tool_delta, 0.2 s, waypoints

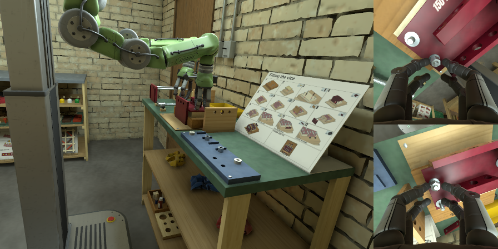R 81 203 981, -1 99 17, -11 -17 98, 22, tips 19 -19 147, 18 19 147, -18 19 146, -18 -19 147. L -11 202 1136, -15 98 -14, -39 -19 -90, 23, tips 18 20 146, 18 -19 146, -18 -19 147, -18 19 146. Base. Camera 1153, 2 29 96, 100 -8 0

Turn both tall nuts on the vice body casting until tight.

R500499500500500501499t500502500i500498500m500499500r500501500 L500500500500500501500t500499500i500501500m500501500r500500500 B500500500
